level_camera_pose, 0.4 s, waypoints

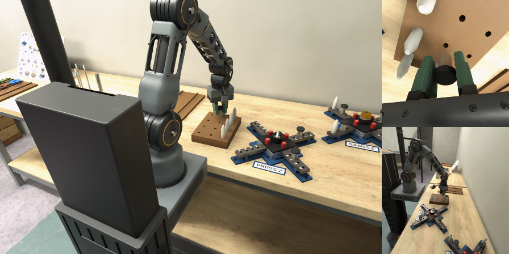R 96 509 915, 0 100 -1, -97 -1 -24, 27. Base. Camera 1465, -3 54 84, 100 5 0
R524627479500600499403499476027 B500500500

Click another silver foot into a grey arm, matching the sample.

R533616462499600499403499476019
